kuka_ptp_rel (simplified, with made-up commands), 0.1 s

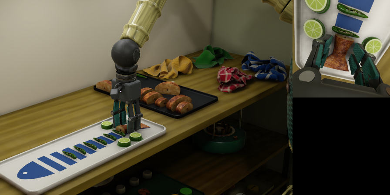R joints 123 17 41 109 -63 -48 9, 677 -22 31, 0 0 -100, 85 -53 0, 51. Torso joints 609. Base. Camera 353 1331 656, 18 -92 -36, -98 -19 0

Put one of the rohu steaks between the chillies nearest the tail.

PTP_REL {A1 0.54, A2 0.17, A3 0.16, A4 0.27, A5 0.36, A6 -0.29, A7 -0.12}
